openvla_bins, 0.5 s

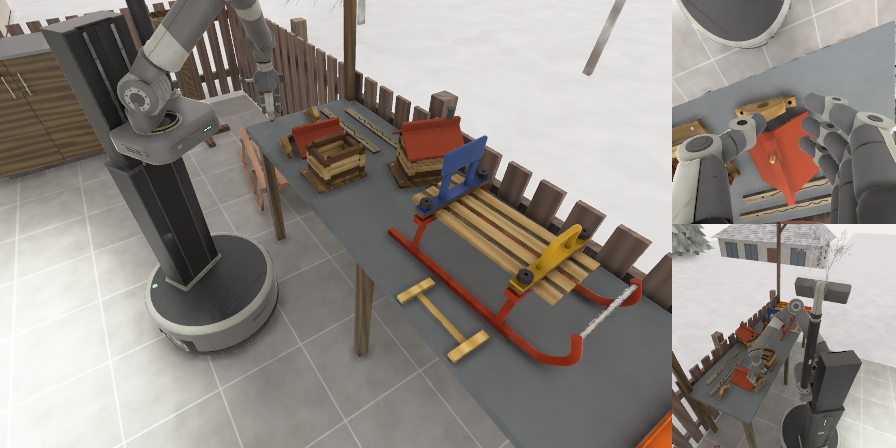R -265 -461 1491, 1 72 70, -14 -69 71, 42, tips 0 -34 176, 30 31 178, 0 32 178, -30 32 178. Base. Camera 867, -2 -72 -69

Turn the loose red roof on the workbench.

219 114 135 127 100 101 71 128 128 128 128 128 128 128 128 128 128 128 128 128 128 128
